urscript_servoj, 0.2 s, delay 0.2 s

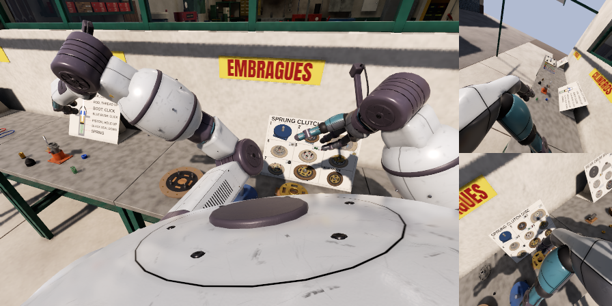R joints 103 28 -34 121 64 -112 125, 674 -17 374, 13 75 -64, 74 -50 -44, 119, tips 21 -13 152, 30 130 154, 6 130 155. L joints 116 -6 36 132 -80 -97 29, 455 598 486, 71 35 -61, 54 -83 15, 119, tips 21 14 152, 30 -130 154, 6 -130 154. Torso joints 368. Base. Camera 80 -18 704, 74 35 -57, 42 -91 -2
servoj([1.7981, 0.4910, -0.5869, 2.1088, 1.1179, -1.9593, 2.1796]) # right
rq_move(0) # right
set_thumb([0.021, -0.013, 0.152]) # right
set_index([0.030, 0.130, 0.154]) # right
set_middle([0.006, 0.130, 0.155]) # right
servoj([2.0311, -0.1096, 0.6273, 2.2965, -1.3901, -1.6895, 0.5077]) # left
rq_move(0) # left
set_thumb([0.021, 0.014, 0.152]) # left
set_index([0.030, -0.130, 0.154]) # left
set_middle([0.006, -0.130, 0.154]) # left
set_torso([0.368])
set_base([0.000, 0.000, 0.0000])

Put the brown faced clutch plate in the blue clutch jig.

servoj([1.7984, 0.4922, -0.5857, 2.1110, 1.1185, -1.9603, 2.1807]) # right
servoj([2.0327, -0.1101, 0.6257, 2.2980, -1.3913, -1.6905, 0.5060]) # left
set_base([-0.027, 0.062, 0.0917])
